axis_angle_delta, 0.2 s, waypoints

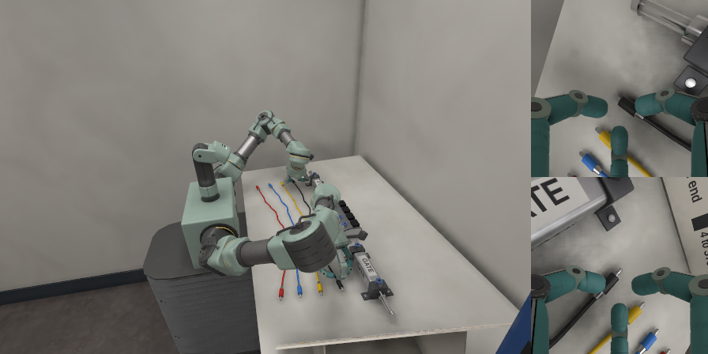R 395 -324 34, 0 -62 -79, -87 -40 31, 29, tips 0 -24 134, 19 11 132, -19 11 133. L 393 289 33, 0 61 -79, 86 -40 -31, 30, tips 0 25 134, 19 -11 133, -19 -11 133. Base. Camera 166 -866 718, 7 87 -49, 99 -13 -9

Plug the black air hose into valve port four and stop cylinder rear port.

right position: 0.0 0.0 5.0; rotation: 0.59 0.40 0.70 0.3; gripper: 2.9; thumb: 0.0 0.2 0.0; index: 0.0 0.0 0.0; middle: 0.0 0.0 0.0
left position: 0.0 0.0 5.0; rotation: 0.90 0.42 0.14 0.1; gripper: 2.9; thumb: 0.0 -0.3 -0.1; index: 0.0 0.0 -0.1; middle: 0.0 0.0 0.0
base: 0.0 0.0 0.0
